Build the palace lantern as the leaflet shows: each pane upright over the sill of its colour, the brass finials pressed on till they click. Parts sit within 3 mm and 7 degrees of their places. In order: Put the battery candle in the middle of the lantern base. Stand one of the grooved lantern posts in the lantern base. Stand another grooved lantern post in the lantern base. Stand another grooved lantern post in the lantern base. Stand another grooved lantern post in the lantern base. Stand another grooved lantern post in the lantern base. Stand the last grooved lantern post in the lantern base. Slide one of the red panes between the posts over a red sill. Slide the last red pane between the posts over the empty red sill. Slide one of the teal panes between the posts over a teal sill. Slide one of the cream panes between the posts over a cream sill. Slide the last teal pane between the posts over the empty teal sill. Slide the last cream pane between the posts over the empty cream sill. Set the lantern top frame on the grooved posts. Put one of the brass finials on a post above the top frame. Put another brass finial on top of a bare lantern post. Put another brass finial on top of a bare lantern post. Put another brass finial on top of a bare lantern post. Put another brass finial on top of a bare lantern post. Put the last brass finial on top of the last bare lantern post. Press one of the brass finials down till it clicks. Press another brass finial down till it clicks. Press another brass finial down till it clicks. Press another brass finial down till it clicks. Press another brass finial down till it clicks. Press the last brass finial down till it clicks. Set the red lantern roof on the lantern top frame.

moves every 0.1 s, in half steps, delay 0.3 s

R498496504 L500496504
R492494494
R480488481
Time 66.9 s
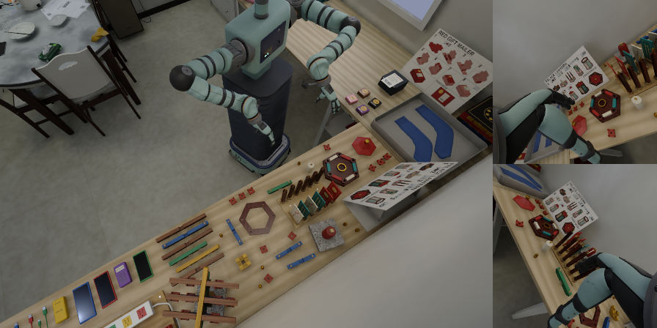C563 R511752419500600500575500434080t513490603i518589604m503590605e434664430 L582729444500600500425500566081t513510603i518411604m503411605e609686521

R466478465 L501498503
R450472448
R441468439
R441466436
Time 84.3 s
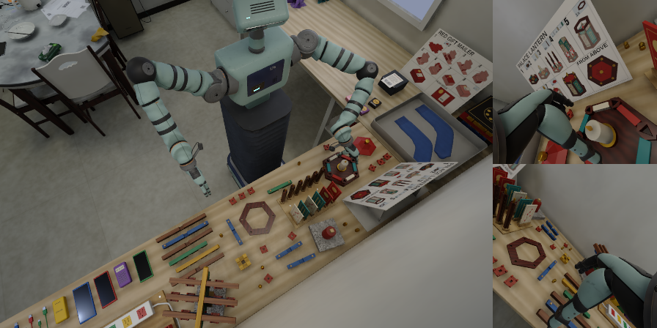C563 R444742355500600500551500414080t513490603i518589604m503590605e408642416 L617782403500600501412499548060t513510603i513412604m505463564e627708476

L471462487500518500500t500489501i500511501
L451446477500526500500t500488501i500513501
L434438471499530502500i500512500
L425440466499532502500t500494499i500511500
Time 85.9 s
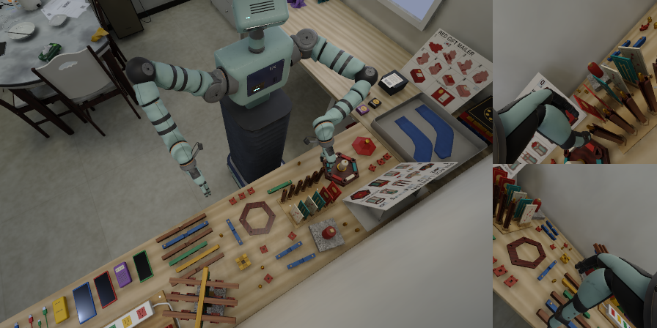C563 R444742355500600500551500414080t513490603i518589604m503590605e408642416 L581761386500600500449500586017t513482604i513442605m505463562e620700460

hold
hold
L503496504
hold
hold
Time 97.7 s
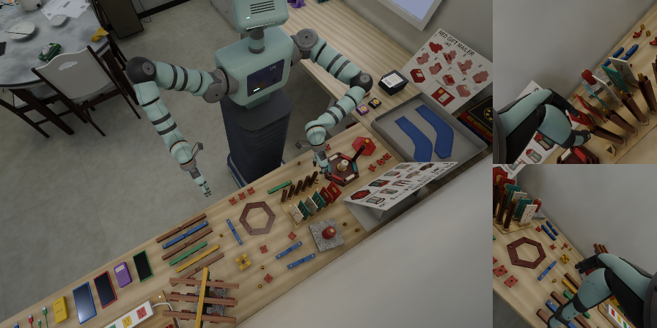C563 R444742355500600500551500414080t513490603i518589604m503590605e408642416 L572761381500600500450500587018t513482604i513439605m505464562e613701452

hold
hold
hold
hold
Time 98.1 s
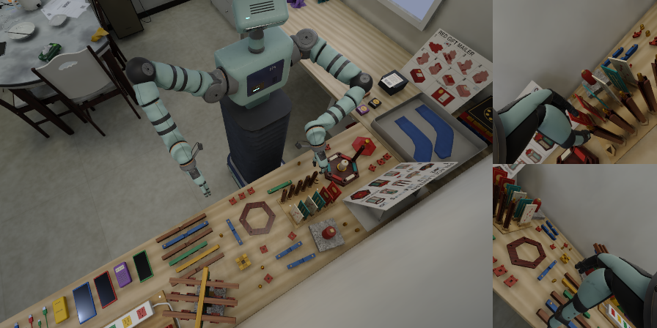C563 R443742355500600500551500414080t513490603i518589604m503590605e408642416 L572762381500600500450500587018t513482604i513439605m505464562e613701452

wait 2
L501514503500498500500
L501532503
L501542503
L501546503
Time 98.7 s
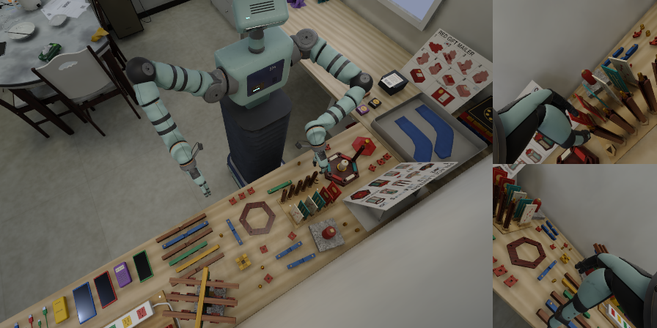C563 R443742355500600500551500414080t513490603i518589604m503590605e408642416 L572762381500600500450500587018t513482604i513439605m505464562e613701452

L501540503
L501526503e494512499
L501512503
hold
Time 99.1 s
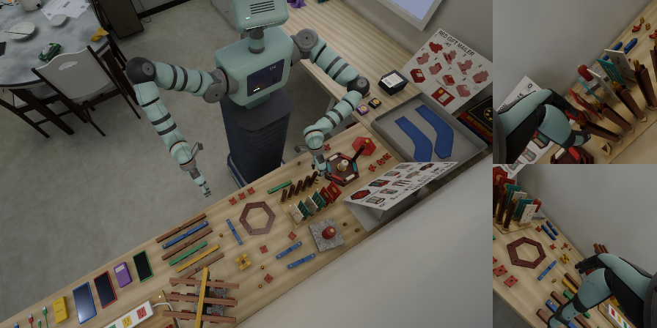C563 R444742355500600500551500414080t513490603i518589604m503590605e408642416 L572771381500600500449500586018t513482604i513439605m505464562e612707452

hold
Lt500498500i500502500
Lt500496500i500504500
Li500504500
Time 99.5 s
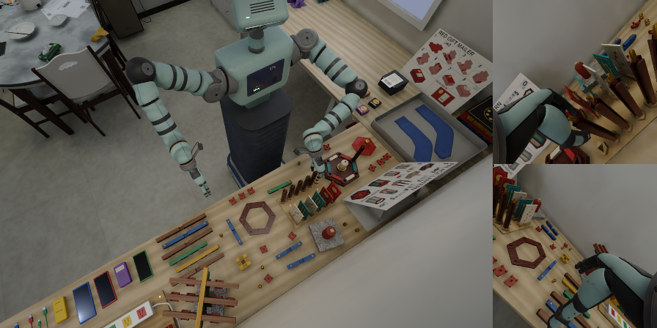C563 R443742355500600500551500414080t513490603i518589604m503590605e408642416 L572775381500600500450500586018t513482604i513439605m505464562e611709452

Lt500497500i500504500
Lt500497500i500504500
Li500504500
Lt499497500i500504500
Lt499497500i500504500
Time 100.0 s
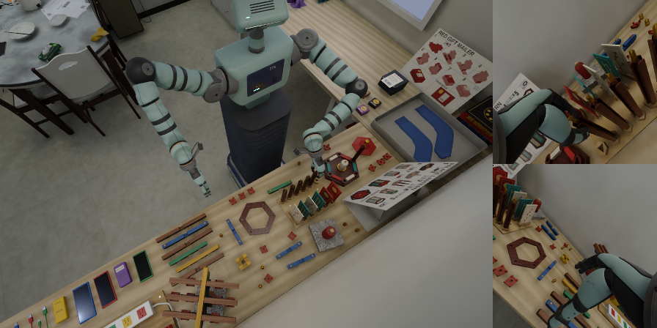C563 R444742355500600500551500414080t513490603i518589604m503590605e408642416 L572775381500600500450500586011t513478604i513444605m505464562e611709452

Lt500501500i500501500
Lt501496499i501505498m500500499
Lt501491497i501510496m500500497
Lt501487496i502512496
Lm500500497
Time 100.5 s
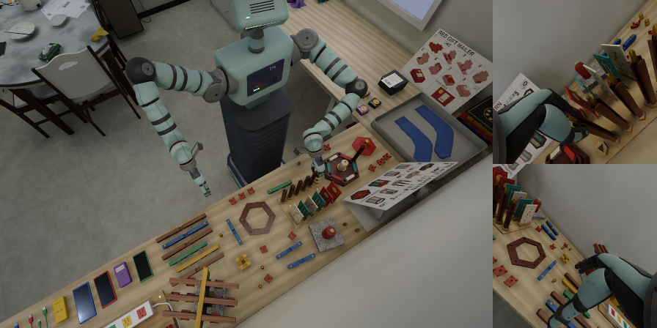C563 R444742355500600500551500414080t513490603i518589604m503590605e408642416 L572775381500600500450500586009t513476604i513447606m505464562e611709452

Lm500500497
hold
Lm500500497
hold
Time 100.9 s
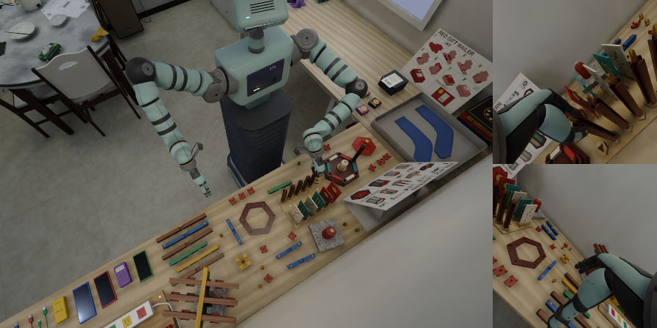C563 R444742355500600500551500414080t513490603i518589604m503590605e408642416 L572775381500600500450500586006t513475604i513449605m506464559e611709452

L501492503
L503474504m500500498
L509452505500496500500
L531438509500490500500
L554434514500484500500m500499499
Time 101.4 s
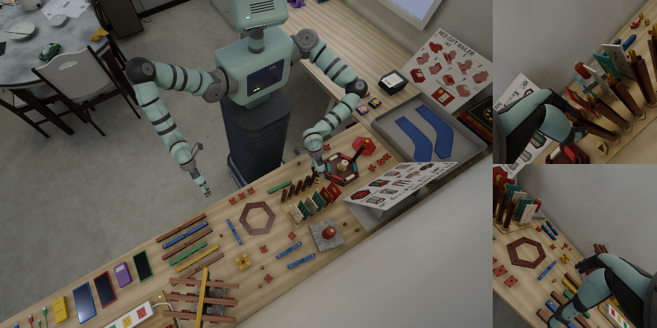C563 R444742355500600500551500414080t513490603i518589604m503590605e408642416 L572775381500600500450500586006t513475604i514449605m506464556e611709452

L571438518500480500500
L582446519500478500500
L590460521500480500500
L594476523500480500500e530474542
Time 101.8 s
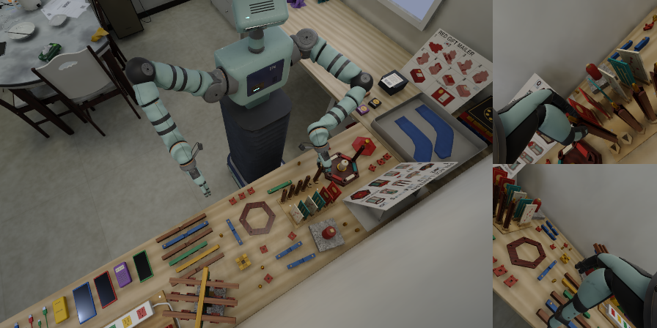C563 R443742355500600500551500414080t513490603i518589604m503590605e408642416 L578763382500600500443500582006t513475604i513449605m506463554e616702455

L596488522500480500500
L596498522500480500500
L595510521500480500500
L592522522500480500500
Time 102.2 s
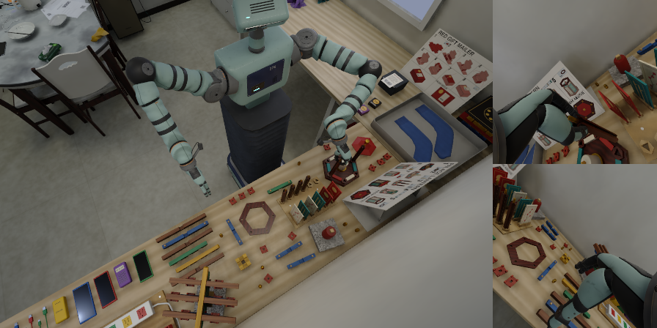C563 R444742355500600500551500414080t513490603i518589604m503590605e408642416 L601754387500600500430500571007t513475604i513449605m506463553e625694467

L587532522500480500500
L582540519501480498500
L563540517501484498500
L541532512498488499500
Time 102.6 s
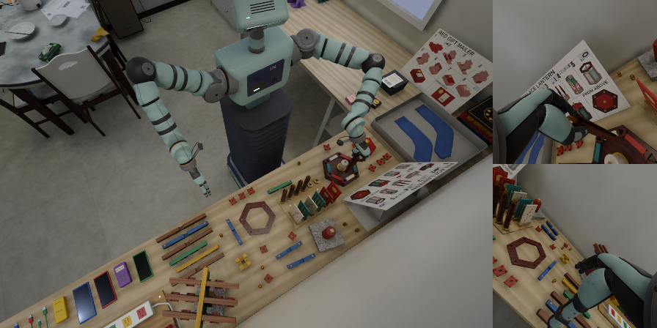C563 R444742355500600500551500414080t513490603i518589604m503590605e408642416 L619757391499600500421499561007t513475604i513448605m506463553e628695473

L520516506
hold
Lt502488497m500499499
hold
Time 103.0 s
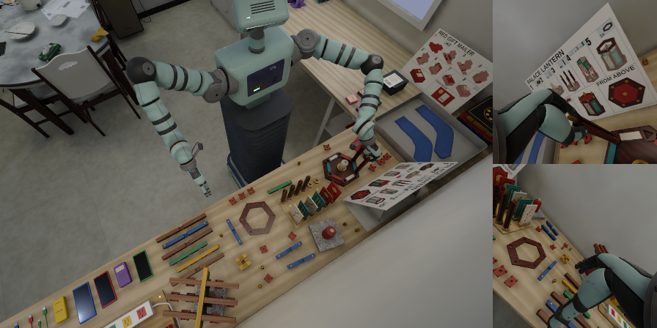C563 R444742355500600500551500414080t513490603i518589604m503590605e408642416 L634766394499600500414499550007t513475604i513448605m506463553e629699476

L499498502
hold
L499498502500498500500
hold
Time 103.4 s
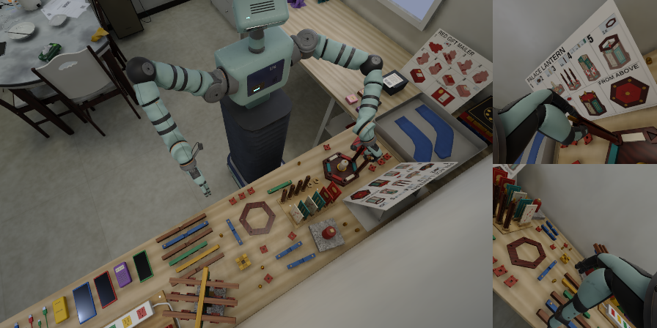C563 R444742355500600500551500414080t513490603i518589604m503590605e408642416 L634766394500600500413500550007t514474604i513448605m506462553e629700476

hold
hold
L501498503
L503502504
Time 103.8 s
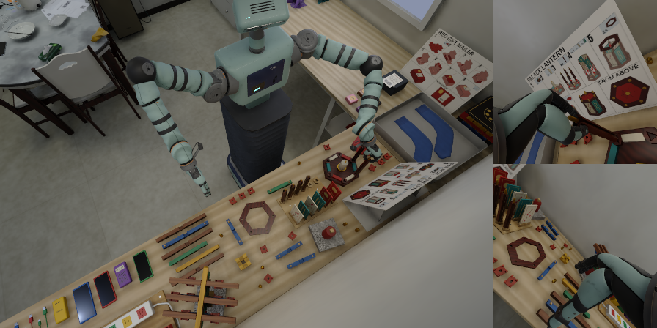C563 R444742355500600500551500414080t513490603i518589604m503590605e408642416 L634767394500600500413500549007t514474604i513448605m506462553e629700476

L501506503
L499506502
L501506503
L501506503
L499506502
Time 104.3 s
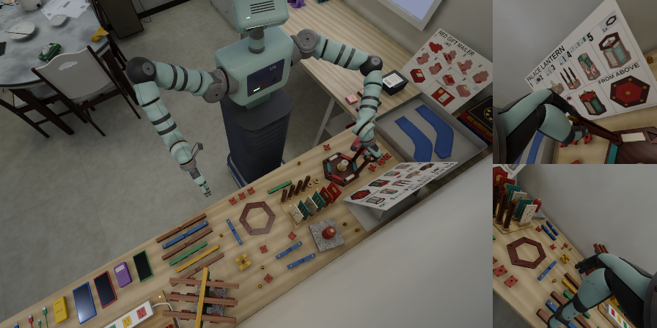C563 R444742355500600500551500414080t513490603i518589604m503590605e408642416 L635768394500600500413500549007t514474604i513448605m506462553e629701476

L498506504
L498506504
L499506502
L501504503
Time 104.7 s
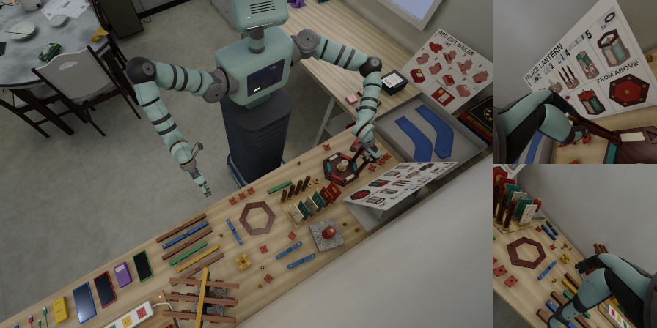C563 R444742355500600500551500414080t513490603i518589604m503590605e408642416 L635770394500600500413500549007t514474604i513448605m506462553e628702476

hold
hold
hold
hold
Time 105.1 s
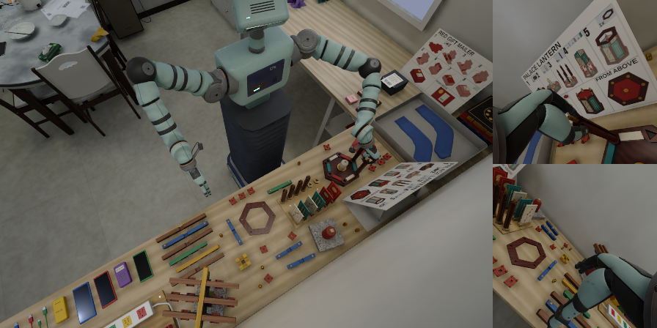C563 R444742355500600500551500414080t513490603i518589604m503590605e408642416 L634771394500600500413500549007t514474604i513448605m506462553e628703475

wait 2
Lt501494498i501506498
Lt499500500i500501500
Lt500501500i500499500
Lt500501500i500498500
Lt500502500i500498500
Lt500502500i500498500
Lt500502500
L499498502i500498500m500501504
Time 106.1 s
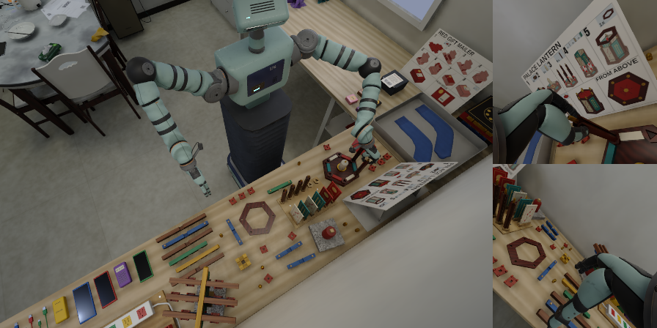C563 R444742355500600500551500414080t513490603i518589604m503590605e408642416 L635771394500600500413500549010t514476604i513446605m506462553e628703475

Lt500501500i500498500m500500505
Lm500500505
Lt499501500i499499500m500500505
Li499499500
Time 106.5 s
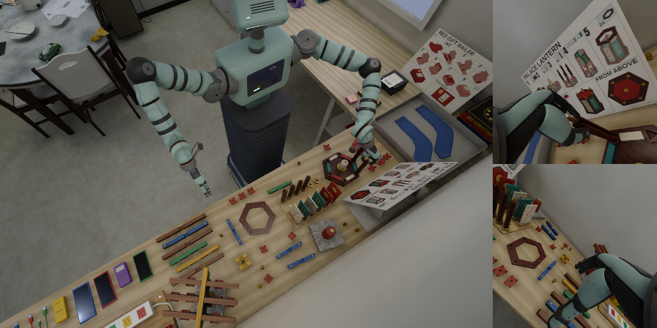C563 R444742355500600500551500414080t513490603i518589604m503590605e408642416 L635771394500600500413500549012t513478604i513444605m506462553e628703475

Lm500501503
Lm500501502
hold
L501484503t500503500i500497500
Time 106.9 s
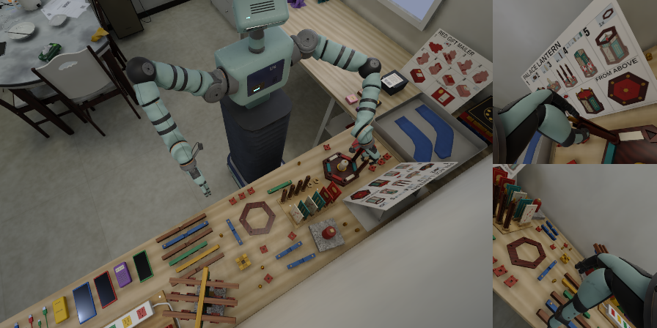C563 R444742355500600500551500414080t513490603i518589604m503590605e408642416 L634772394500600500413500549014t513479604i513442605m506463560e628703475

L501462503e504474505
L493444501500502500500i500498500
L481432497500506500500
L459440493500512500500
L431456485500516500500
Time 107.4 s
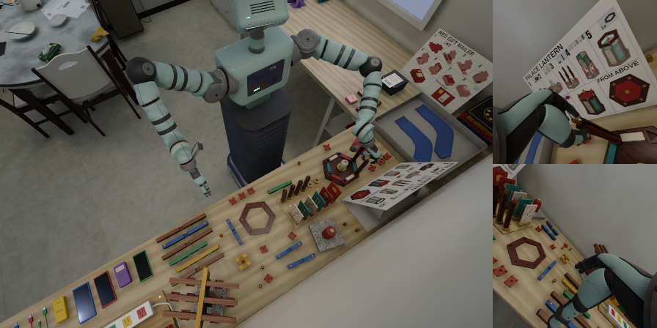C563 R444742355500600500551500414080t513490603i518589604m503590605e408642416 L635768394500600499413500549017t512481604i513440605m506464562e629700476

L414472479500518500500
L406482477500520500500
L402488477500520500500
L404494478502520501500e475498451
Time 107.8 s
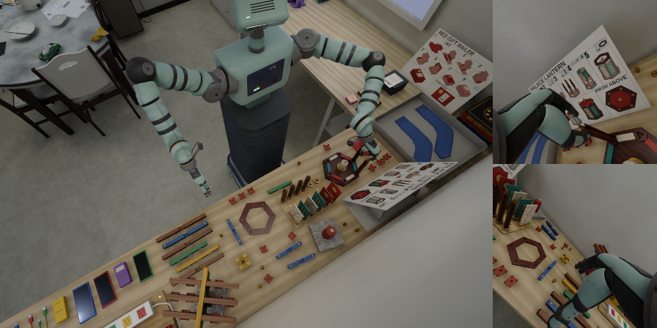C563 R444742355500600500551500414080t513490603i518589604m503590605e408642416 L623755391500600499418500558018t512482604i513439605m506464562e628694473

L404498478502520501500
L404504478500520500500
L404508478499518502500
L405514479499518502500
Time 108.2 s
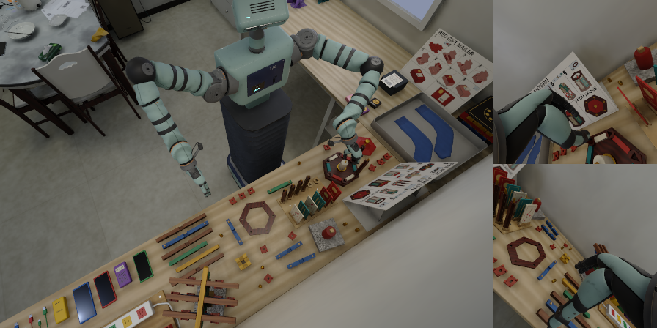C563 R444742355500600500551500414080t513490603i518589604m503590605e408642416 L604754386500600500427500568018t512482604i513439605m506464562e624694466

L408516478500520500500
L410520479500520500500
L419520483499516502500
L437514488497514501500
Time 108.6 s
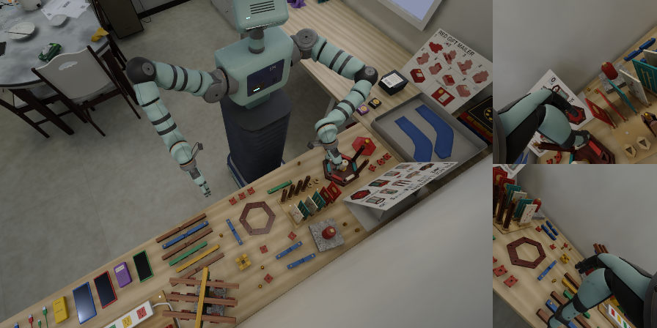C563 R444742355500600500551500414080t513490603i518589604m503590605e408642416 L582756380500600500438500578018t512482604i513439605m506464562e616697454

L461508493
L485502499499504502500
hold
L503498504500500500500
